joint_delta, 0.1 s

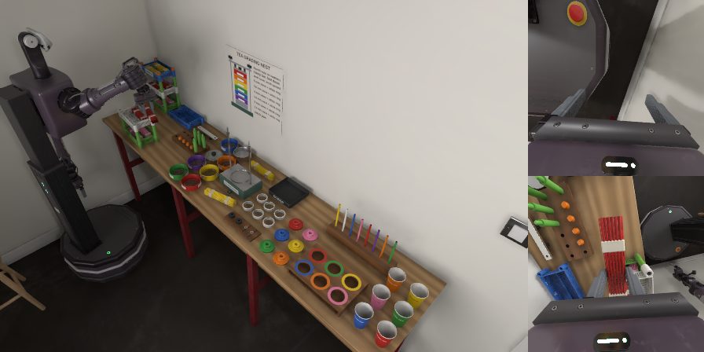R joints 126 45 -122 116 -75 19 87, 435 -199 1027, 1 -1 -100, -94 34 -1, 35. L joints 8 21 -119 30 3 -8 116, 74 293 393, 0 0 -100, 0 100 0, 110. Torso joints 746. Base. Camera -591 -1790 2101, 60 45 -66, 60 -80 0

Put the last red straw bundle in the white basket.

R506411513486536536552497 L501503500506500497500500 B500500500
